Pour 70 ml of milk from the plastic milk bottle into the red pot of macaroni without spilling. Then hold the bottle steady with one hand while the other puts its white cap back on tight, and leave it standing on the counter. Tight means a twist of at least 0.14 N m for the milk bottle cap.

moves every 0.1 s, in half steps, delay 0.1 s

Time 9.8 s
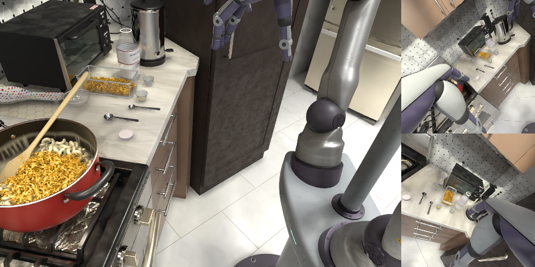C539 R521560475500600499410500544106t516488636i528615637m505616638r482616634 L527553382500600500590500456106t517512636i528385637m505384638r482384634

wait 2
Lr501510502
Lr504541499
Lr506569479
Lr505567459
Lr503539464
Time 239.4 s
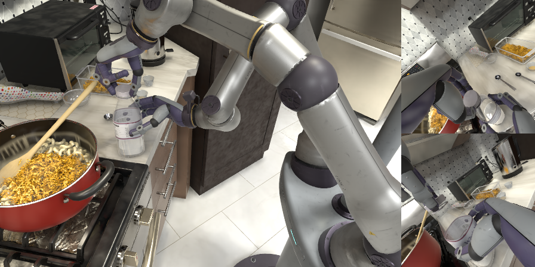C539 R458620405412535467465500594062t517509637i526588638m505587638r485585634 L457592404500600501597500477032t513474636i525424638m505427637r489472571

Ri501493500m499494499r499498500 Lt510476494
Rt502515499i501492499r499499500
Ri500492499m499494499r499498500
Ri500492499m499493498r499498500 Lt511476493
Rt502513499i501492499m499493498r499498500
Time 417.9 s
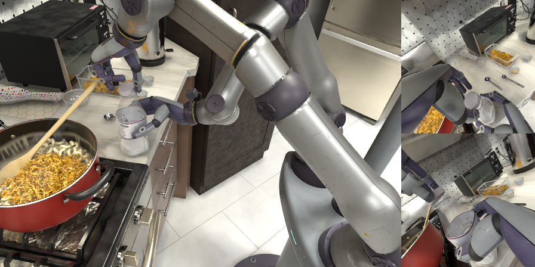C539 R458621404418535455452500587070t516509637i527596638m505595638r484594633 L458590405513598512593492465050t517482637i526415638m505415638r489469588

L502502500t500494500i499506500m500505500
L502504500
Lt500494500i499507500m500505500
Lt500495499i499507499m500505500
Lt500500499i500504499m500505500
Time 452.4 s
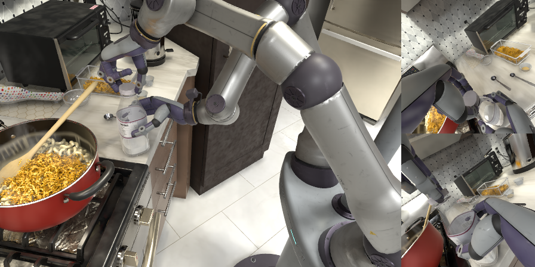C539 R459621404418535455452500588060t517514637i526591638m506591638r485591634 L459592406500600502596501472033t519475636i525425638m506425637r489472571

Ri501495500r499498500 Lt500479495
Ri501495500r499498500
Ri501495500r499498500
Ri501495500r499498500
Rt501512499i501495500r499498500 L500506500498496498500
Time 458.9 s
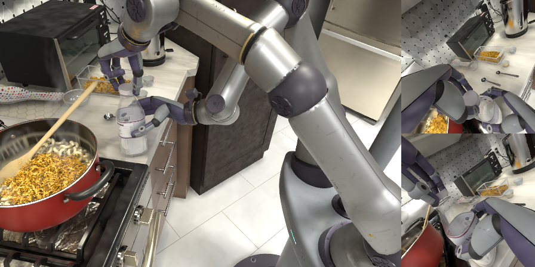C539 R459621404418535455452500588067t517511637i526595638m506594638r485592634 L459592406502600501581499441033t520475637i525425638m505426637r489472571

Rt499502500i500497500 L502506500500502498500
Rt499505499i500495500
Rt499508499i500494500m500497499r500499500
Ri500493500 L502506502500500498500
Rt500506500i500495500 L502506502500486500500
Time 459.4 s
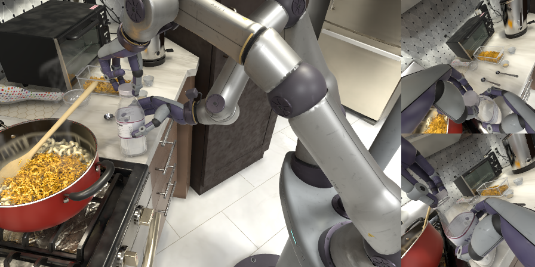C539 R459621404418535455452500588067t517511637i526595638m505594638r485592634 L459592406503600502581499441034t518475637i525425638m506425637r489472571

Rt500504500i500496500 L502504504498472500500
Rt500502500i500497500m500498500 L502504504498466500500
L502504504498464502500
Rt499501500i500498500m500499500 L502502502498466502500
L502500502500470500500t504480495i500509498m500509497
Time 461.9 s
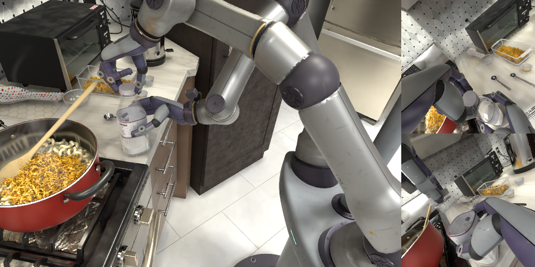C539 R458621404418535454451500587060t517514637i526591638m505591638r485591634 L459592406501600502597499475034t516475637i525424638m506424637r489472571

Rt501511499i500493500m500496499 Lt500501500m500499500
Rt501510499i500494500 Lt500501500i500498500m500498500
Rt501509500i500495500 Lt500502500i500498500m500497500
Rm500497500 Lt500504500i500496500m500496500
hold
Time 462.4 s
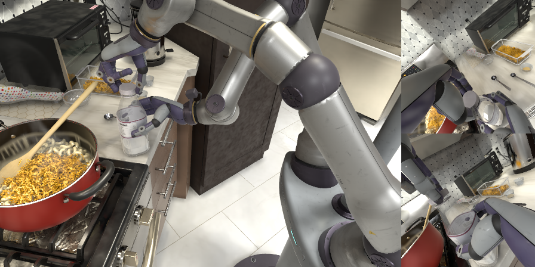C539 R458621404418535455452500587061t517513637i526591638m505591638r485590634 L459592406501600502597499475042t515479637i525421638m505420638r489472571

Rt501512499i500494500 Li500497500m500498500r500500504
Rt501514498i500493499m500496499 Lt501500500r500499510
Rt502516498i499491499m500494499 L500500500498500500500i500499500m500499500r500499510
L498498500492496498500i500499500r500498510
Rt501514498 L498496502490492499500r500498508
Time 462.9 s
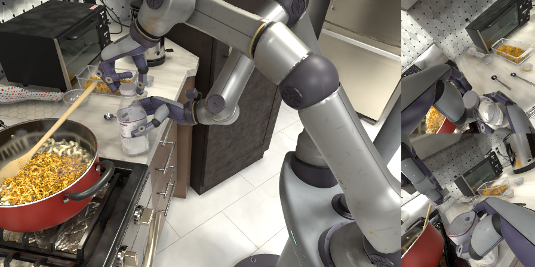C539 R459621404418535455452500587060t517514637i526591638m505591638r485590634 L459592406501600499597498476046t516480637i525418638m505418638r489471582

Rt501513499i500492500m500495499 L500498502492486498500t501500500
Rt500511499i500493500 L500496498496484500500r500499503
Rt500510499i500494500m500496499 L500498500500490500500
L500498500500496500500r500500501
Rt501509500i500495500m500497500
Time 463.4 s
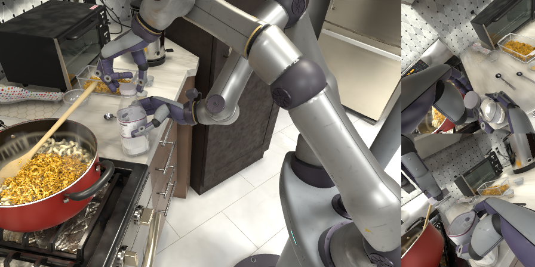C539 R458621404418535455452500587060t517513637i526591638m506590638r485590634 L459591406502600496599497486046t517480637i525417638m506418638r489469588

L500502500
Rt501511500i500494500
Rt501513498i500493499m500496499
Rt501517498i500491499m500494499r500497500 Lt500497500i500502500m500502500
Lt500495500i500505500m500505500
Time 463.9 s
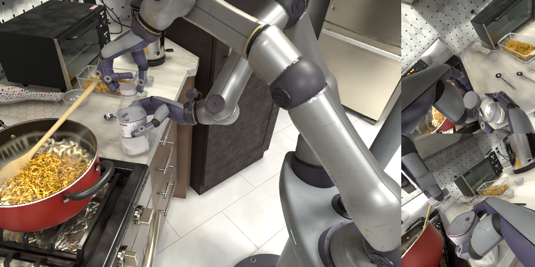C539 R458621404418535455452500587060t517513637i526591638m506591638r485590634 L459591406502600496599497486045t517480637i525418638m506418638r489469588

Rt501515498m500495499
Rt500513499i500493500 Lt500501500i500504500m500505500
Rt500512499m500496499 Li500504500m500505500
Rt500510499i500494500 Li500499500m500505500
Rt500509499i500495500m500497500 Lm500505500
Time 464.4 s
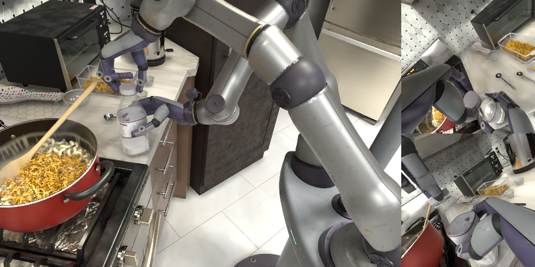C539 R459621404418535455452500587060t517513637i526590638m505590638r485589634 L459591406502600496599497486038t516479637i525423638m505426638r489469588

Ri500495500 Lt500498500i500501500m500500499
Ri500496500 Lt500492499i500505499m500501499r500501498
Rt500511499i500495499 Lt501489499i499506499m500503499r500502495
Rt500512499 Lt500491499m500504499
Ri500494499 Lt501491498i500505499m500505498r500501495
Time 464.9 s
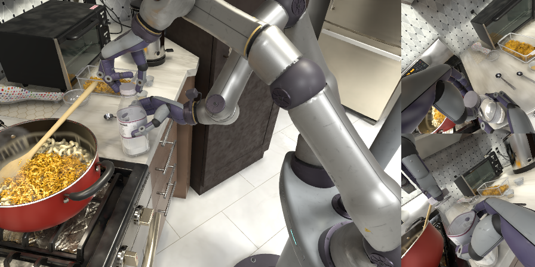C539 R458621404418535455452500587061t517513637i526591638m505591638r485589634 L459591406502600496599497486035t517477637i525424638m505426638r489471584

Ri500494500 Lt501489498i500506499m500506498r500501495
Ri500494500r500498499 Lt501488498r500501495
Rt500511499i500494500 Lt501487498i499507499m500507498r500501495
Lr500501495
L500500500r500501495
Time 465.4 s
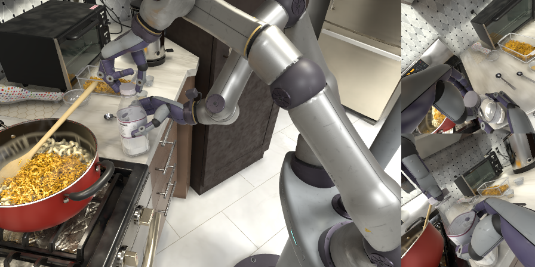C539 R458621404418535455452500587061t517513637i526591638m505591638r485590633 L459591406502600496599497486035t517477637i525425638m506427638r489472576

L500502500500502500500r500500495
L500502500500512500500
L500502500500522498500
L500502500500526498500
L500502502502528498500
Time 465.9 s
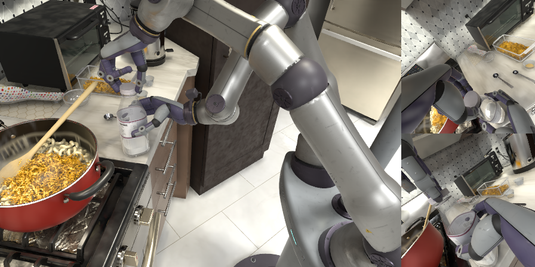C539 R458621404418535455452500587061t517513637i526591638m505591638r485590633 L459591406502600496596497472034t517477637i525425638m506428637r489472571

L500500502502528498500t499486497r500500499
L500500500500526500500
L500502500500516500500t499485497i499508498
Lt500485497
hold
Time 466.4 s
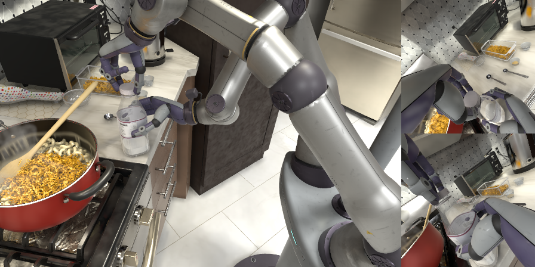C539 R458621404418535455452500588061t517513637i526591638m506591638r485590633 L459591406502600496590497456034t516477637i525425638m505428637r489472571

Lt500484497m500507498
L500500500
hold
Lt501483496i499508498m500507497
L500500500500504500500i499509498
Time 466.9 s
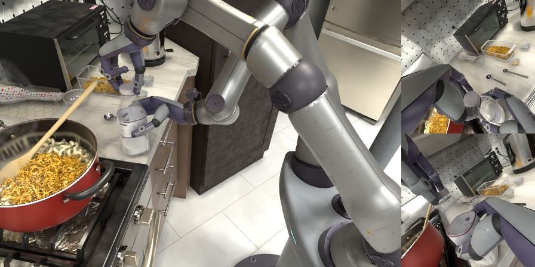C539 R458621404418535455452500588061t517513637i526591638m505591638r485590633 L459591406502600496590497456034t516477637i525425638m506428638r489472571

L500500500500518498500t501482496
L500500500500532498500
L500500500502532498500t500482496m500508497
L502500500502524498500
L500500500500520498500
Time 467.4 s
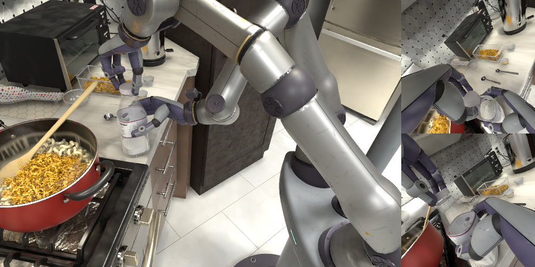C539 R458621404418535455452500588061t518513637i526591638m505591638r485590633 L459591406502600496578496437034t517476637i525425638m506428637r489472571

L500500500500520498500
Rt498512499i501494500m500496499r499499500 L502504498500514498500
L504502498500506500500
hold
Ri501494500r499498500
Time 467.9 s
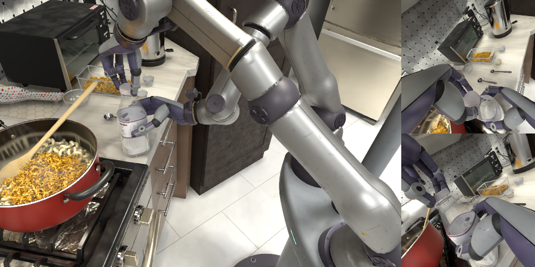C539 R459621404418535455452500588061t517513637i526591638m506590638r485590633 L459591406501600496570496429034t517476637i525425638m505428637r489472571

Ri501494500r499498500
Ri501494500r499498500 Lt500491499i500505499m500504499
Ri501494499r499498500 Lt501500500i500501500m500501500
Ri501494499r499498500 Lt500501500i500499500m500499500
Ri501494500r499498500 Lt500501500i500498500m500498500
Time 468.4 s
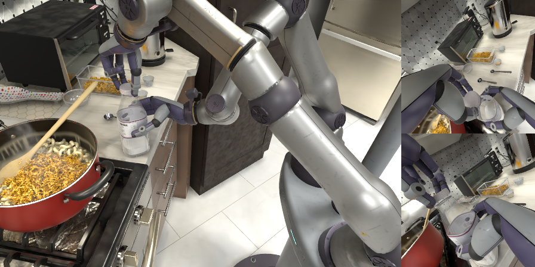C539 R459621404418535455452500588061t517513637i526590638m506590638r485590633 L459591406502600496571496429037t517479637i525424638m506427638r489472571

Ri501494500r499498500 Lt500501500i500497500m500497500
Ri501494500r499498500 Lt500502500i500497500m500497500
Ri501494500r499498500 Lt500503500i500495500m500493500r500500507
Ri501494500r499498500 L502500500500500500500r500499510
Rt500511499i501495500r499498500 Lt500499500m500495500r500498510
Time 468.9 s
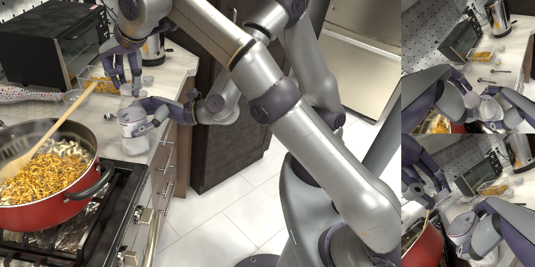C539 R458621404418535455452500587061t516513637i526590638m506590638r485590634 L459592406502600496570496429046t517482637i525418638m505420638r489472577

Ri501495499r499498500 Lr500498510
Rt500512499i501494499r499498500 L498500500500484500500r500498507
Ri501494500r499498500 L498498500498458502500r500499505
Ri501495500r499498500 L500496502498438502500
Rt500511499i501495500r499498500 L502498504498426504500
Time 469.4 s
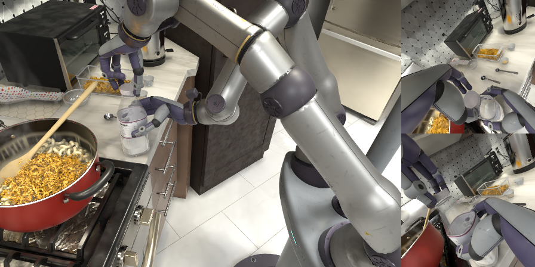C539 R459621404418535455452500587061t517513637i526591638m505590638r485590634 L459591406503600496587495451046t517480637i525418638m506418638r489470587

Ri501495500r499498500 L502498502498424504500
Ri501494500r499498500 L502498504498440504500
Ri501494500r499498500 L500500502498458504500r500499501
Rt501512499i501494500r499498500 L500500500498464502500
Ri501494500r499498500 L498500502498468502500
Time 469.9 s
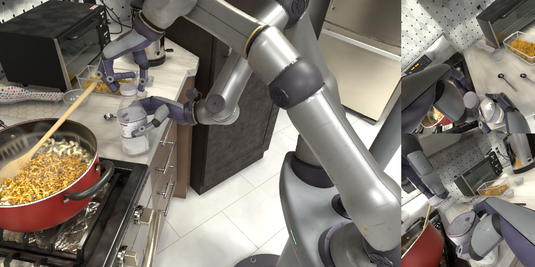C539 R459621404418535455452500588061t516513637i526590638m505590638r485590634 L459591406502600497600498502046t517480637i525418638m505418638r489469588

Ri501494500r499498500 L500502502498474502500
Ri501494499r499498500 L502502498498486500500
Ri501494499r499498500
Ri501494499r499498500
Ri501494500r499498500
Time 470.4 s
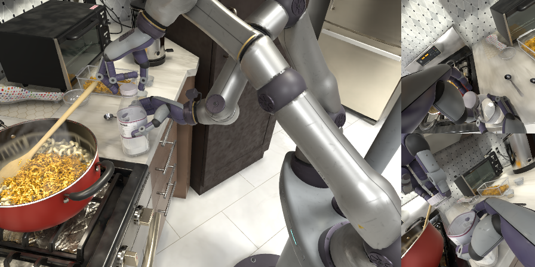C539 R459621404418535455452500587061t517513637i526590637m505590638r485590634 L460591406502600496599498514046t517480637i525418638m505418638r489469588

Rt501511499i501495500r499498500 Lt500495500i500504500m500504500
Ri501495500r499498500 Li499505500m500505500
Ri501495500r499498500 Lt500495500i499505500m500505500
Ri501494500r499498500 Lt499500500i499505500m500505500
Ri501494500r499498500 Li499506500m500501500
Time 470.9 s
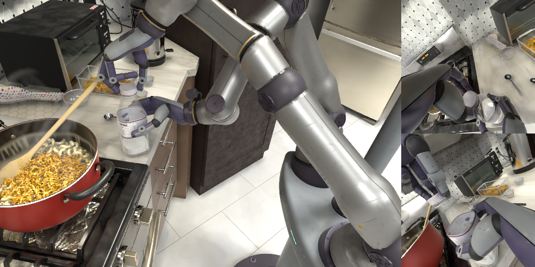C539 R458621404418535455452500587061t517513637i526591638m505591638r485590634 L460591406502600496599498513037t517476637i525423638m505423638r489469588

Rt500512499i501494500r499498500 Lt500496499i500502499m500501499r500500499
Ri501495500r499498500 Lt501489498i500502499m500502499r500501496
Ri501494500r499498500 Lt501486498i500503499m500504499r500502495
Ri501494500r499498500 L500498502500502500500t500490498r500501495
Rt501512499i501494499r499498500 L500498502500512500500i500505499m500505498r500501495
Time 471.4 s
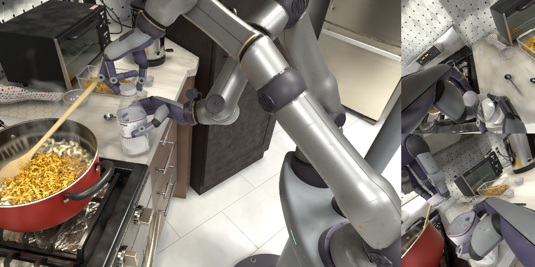C539 R458621404418535455452500587061t517513637i526591638m506591638r485590634 L459591407502600496599498513035t517474637i525423638m506422638r489470584

Ri501494499r499498500 L500500500502520498500m500506498r500501495
Rt500512499i501494499r499498500 L502500498502522498500t500490498i500506499m500506498r500501495
Ri501494500r499498500 L502500500502522500500t500489498r500501495
Ri501494500r499498500 L502500500502522500500r500501495
Rt500511499i501494500r499498500 L500500500500522500500t500488497i500506498m500506498r500501495
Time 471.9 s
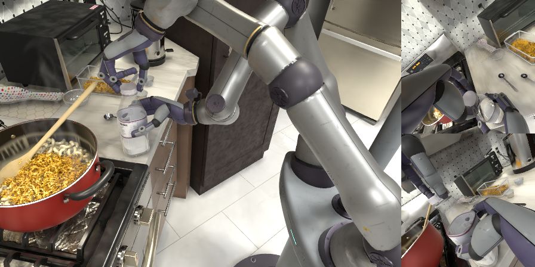C539 R459621404418535455452500587061t517513637i526591638m506590638r485590634 L460592406502600496600498493034t517474637i525424638m506423638r489472576

Ri501494500r499498500 L500500500500524500500r500500495
Ri501494500r499498500 L500500500502544498500
Ri501494500r499498500 L500500500504568496500t500487498i499507499m500507498
Ri501494500r499498499 L500498498504574496500
Rt500512499i501494500r499498499 L500498500502572498500
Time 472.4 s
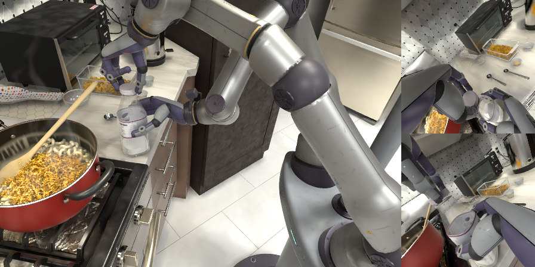C539 R459621404418535455452500588061t517513637i526591638m506590638r485590634 L460592407502600496585496448034t517474637i525424638m505423638r489472571

Ri501494500r499498500 L502500500502554498500
Ri501494500r499498500 L502500500502524498500
Ri501494500r499498500
Ri501494500r499498500
Rt499512499i501494499r499498500 L500500498500500500500m500506498
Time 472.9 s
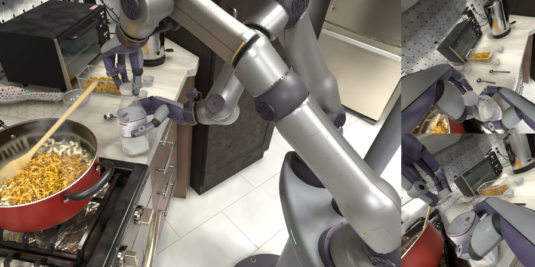C539 R458621404418535455452500588061t517513637i526591638m506590638r485590633 L460592407502600496570496429034t517474637i525424638m505424638r489472571

Ri501494499r499498500 L500500500t500494499i500503499m500503499
Ri501494499r499498500 Lt500501500i500499500m500499500
Ri501494500r499498500
Ri501494500r499498500 Lt500501500i500498500m500498500
Rt499511499i501494500r499498500 Lt500502500i500498500m500498500
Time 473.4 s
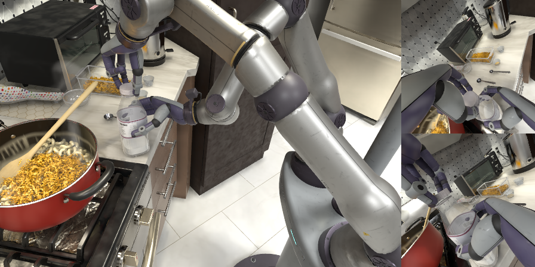C539 R459621404418535455452500588061t517513637i526591638m506590638r485590634 L460591407502600496570496429038t517476637i525422638m505422638r489472571

Ri501494500r499498500 Lt500503500i500497500m500497500
Ri501494500r499498500 Lt500504500i500496500m500497500r500500507
Ri501495500r499498500 Lt499502500r500499512
Ri501495500r499498500 Lr500499512
Ri501494500r499498500 Lr500498509
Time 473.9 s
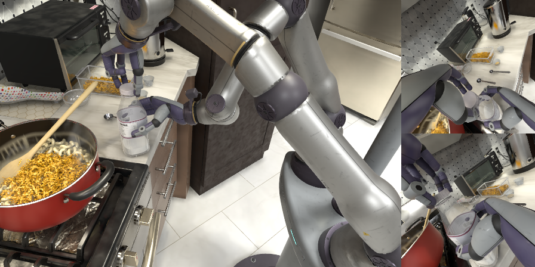C539 R459621404418535455452500587061t517513637i526591638m506590638r485590634 L460591407502600496570496429045t517480637i525418638m505418638r489471582

Ri501494500r499498500 L498500500500482500500r500498506
Ri501494500r499498500 L498500500498454502500t500499500
Ri501494500r499498500 L500498502498434502500
Ri501494500r499498500 L500498502498426504500r500500501
Ri501494500r499498500 L498500502498428504500
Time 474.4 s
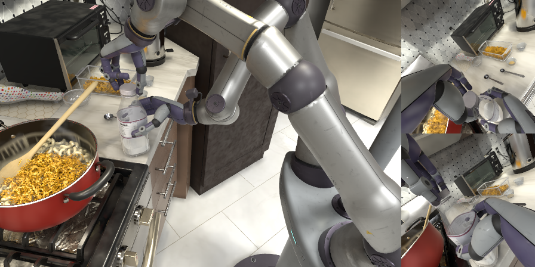C539 R458621404418535455452500587061t517513637i526591638m506590638r485590634 L460592407503600496594496466045t517479637i525418638m505418638r489469588

Rt500512500i501494500r499498500 L498498502498446504500
Ri501494500r499498500 L498500502498464502500
Rt501513499i501494499r499498500 L500498498498472502500
Rt501514499i501494500r499498500 L500500500498476502500
Rt501516498i501492499m500495499r499497499 L498500500498476502500
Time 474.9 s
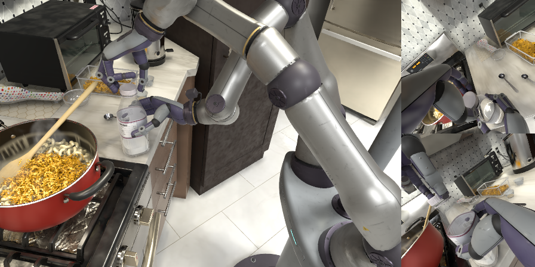C539 R459621404418535455452500587061t517513637i526591638m506591638r485590634 L459591407502600496600498502045t517479637i525418638m505418638r489470588

Rt501515498i501493499r499497499 L500502500498476500500
Rt500514498i501493499r499498500 L502504498500482500500
Rt500513499i501494500m500496500r499498500
Rt500511499i501494500r499498500 L502500498
Rt500510499i501495500r499498500
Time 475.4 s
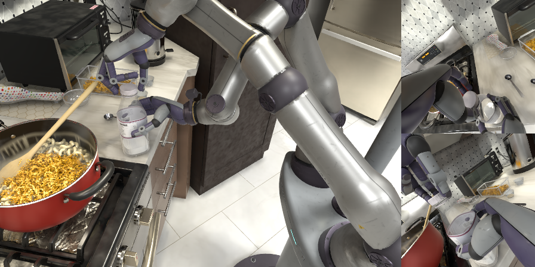C539 R458621404418535455452500587060t517514637i526591638m505590638r485590633 L460592407502600497599498515045t517479637i525418638m506418638r489470588

Rt500509499i501495500m500497499r499498500
Ri501495500r499498500
Ri501496500r499499500
Rt500511500i501494500m500496500r499498500 Lt500496500i500504500m500503500
Rt501513499i501493500r499498500 Lt500494500i500505500m500505500
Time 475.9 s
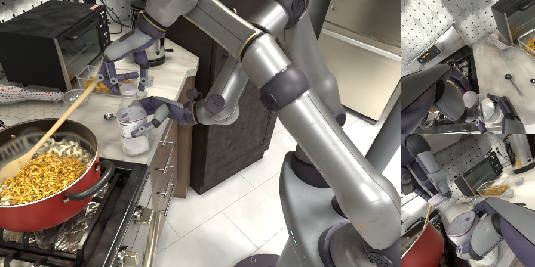C539 R458621404418535455452500587061t517513637i526591638m506591638r485590634 L460592406502600496599498515043t517478637i525419638m505419638r489470588

Rt501514499i501493500r499498500 Lt500494500i499505500m500505500
Ri501493500r499498500 Lt500498500i499505500m500505500
Ri501493500r499498500 Li500501500m500501500
Rt501513499i501494500r499498500 Lt500493498i500502499m500502499r500500499
Ri501494500r499498500 Lt501487497i500504499m500504498r500501495
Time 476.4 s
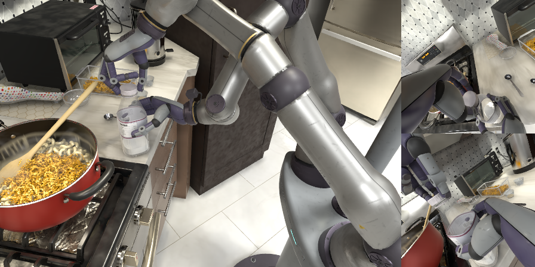C539 R459621404418535455452500587061t517513637i526591638m506591638r485590634 L460592406502600496599498515036t517475637i525423638m506422638r489470588

Rt501512499i501494499r499498500 Lt501485496i499507498m500507497
Ri501494499r499498500 L498498500500506500500r500501495
Ri501494500r499498500 L498498502500530498500r500501495
Rt500511499i501494500r499498500 L500498502502556498500t500487497r500501495
Ri501494500r499498500 L502498498502572498500r500501495
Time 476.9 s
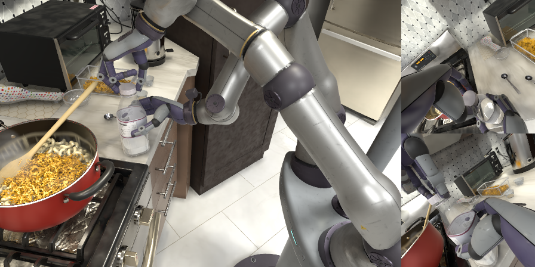C539 R458621404418535455452500587061t518513637i526591638m506591638r485590634 L459592407503600496600497493034t517473636i525423638m505423637r489471579

Rt499511499i501494500r499498500 L502498500504578498500r500501495
Ri501494500r499498500 L500498500504578498500r500501495
Ri501493500r499498500 L500498500504574498500r500500495
Rt499512499i501493500r499498500 L500498500504560498500
Ri501493499r499498500 L500498500502532498500
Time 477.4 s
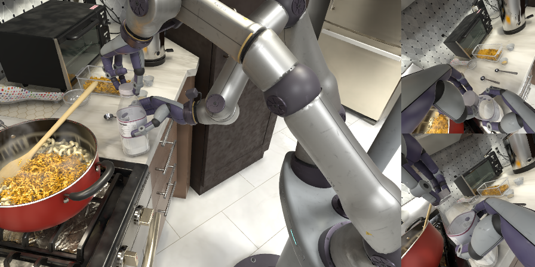C539 R458621404418535455452500588061t518513637i526591638m505591638r485590634 L460592407502600496574496433034t517473637i525423638m506423637r489472572

Rt499513499i501493499r499498500
Ri501493500r499498500
Rt498512499i501493500r499498500
Rt498511499i501493500r499498500
Ri501493500r499498499
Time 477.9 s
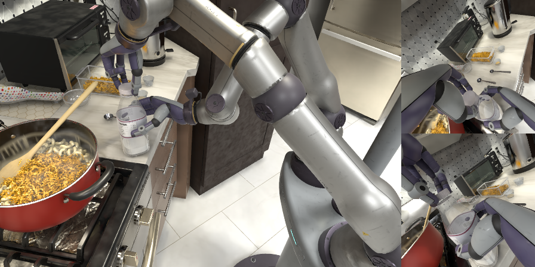C539 R458621404418535455452500588061t518514637i526591638m505591638r485590634 L460592407502600496571496430034t517473637i525423638m505423637r489472572

Ri501493500r499498499
Ri501493500r499498500
Ri501493499r499498500
Rt498512499i501493499r499498500
Ri501493500r499498500
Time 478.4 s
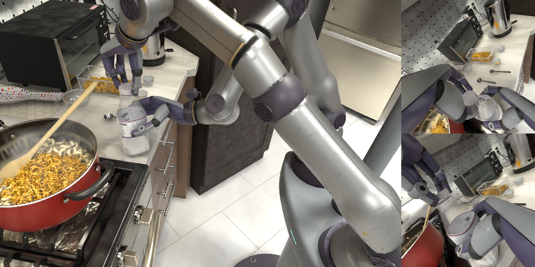C539 R458621404418535455452500588061t518514637i526591638m506591638r485590633 L460592407502600496571496430034t517474637i525423638m506423637r489472572

Rt498511499i501493500r499498500 Lt499489498i500505499m500506499r500500499
Ri501493500r499498500 L500498500t499495499i500502499m500502499
Ri501493500r499498500 Lt500501500i500499500m500499500r500500501
Ri501493500r499498500 Li500499500r500500501
Ri501493500r499498500 Lt500501500i500498500m500498500
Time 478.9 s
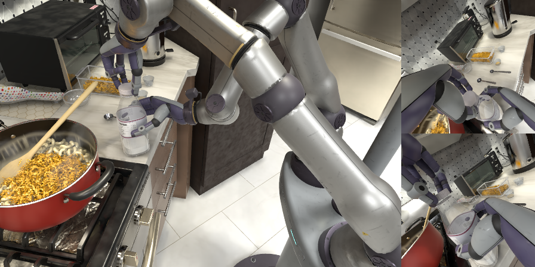C539 R459621404418535455452500588061t517514637i526591638m505591638r485590634 L460592407502600496571496430037t517476637i525422638m505421638r489472572

Ri501493499r499498500 Lt500502500i500498500m500498500
Rt498512499i501493499m500495499r499498500 Lt500502500i500497500m500497500
Ri501493500r499498500 Lt500502500m500499500
Rt498511499i501494500m500496499r499498500 L500500500
Ri501494500r499498500
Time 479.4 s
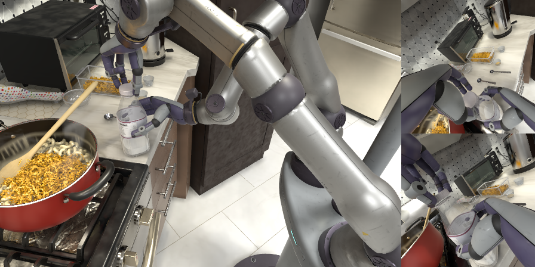C539 R459621404418535455452500587060t517513637i526591638m505590638r485590634 L460591407502600496571496430043t517478637i525419638m505419638r489472572

Rt499511499i501494499r499498500
Ri501494499r499498500 L500500500500482500500
Ri501494500r499498500 L498500500498460502500
Ri501495500r499498500 L500498502498448504500t500499500
Ri501495500r499498500 L498500504498436504500
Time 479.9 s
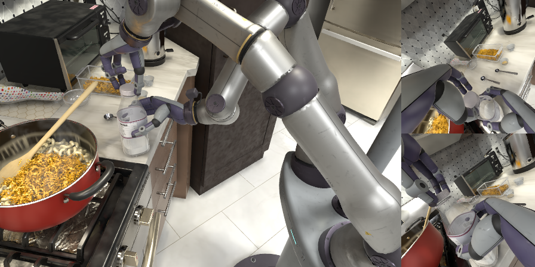C539 R459621404418535455452500587061t517513637i526591638m505590638r485590634 L460592407502600496586496449043t517479637i525419638m505419638r489472572

Ri501494500r499498500 L498498502498426504500
Ri501494500r499498500 L498500502498430504500
Rt500512499i501494500r499498500 L498498500498442504500
Ri501494500r499498500 L498500500498452502500
Ri501494500r499498500 L502502500498466500500
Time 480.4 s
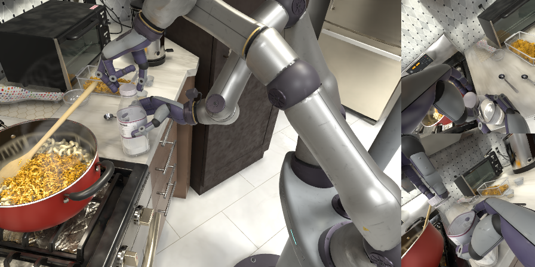C539 R458621404418535455452500588061t517513637i526591638m506591638r485590634 L459591407502600497600498505043t517478637i525419638m505419638r489472572

Ri501494500r499498500 L502504500498484500500
Ri501494500r499498500 Lt500501500m500499500r500500505
Rt500513499i501494500r499498500 L500502500r500499508
Ri501493499r499498500 Li500499500r500499509
Ri501493499r499498499 Lr500499509
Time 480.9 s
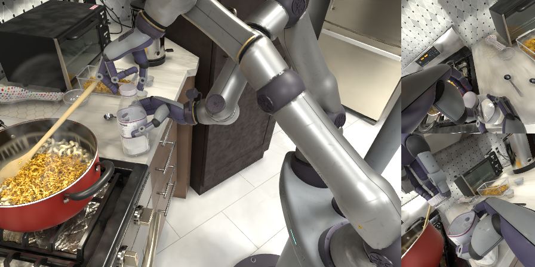C539 R459621404418535455452500587061t517513637i526591638m505591638r485590634 L459592407502600496599498512044t517479637i525419638m506418638r489471579

Ri501494500r499498499 Lr500499507
Ri501494500r499498500 Lr500499505
Rt500512499i501494500r499498500 L500502500r500499503
Ri501494500r499498500 Lt499500500r500499502
Ri501494500r499498500
